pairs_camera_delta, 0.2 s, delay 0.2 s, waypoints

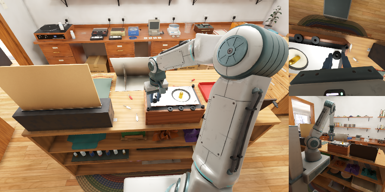R 56 20 750, -1 70 71, -95 21 -22, 28. Base. Head -3 45. Camera 736, 0 -71 -71

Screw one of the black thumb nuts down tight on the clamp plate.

position x=+0 y=+6 z=+19 rotation rx=+0.0 ry=+0.5 rz=+0.5 grip=-28 | base forward=+0 left=+0 turn_left=+0.0 | head pan=+0.2 tilt=+0.0
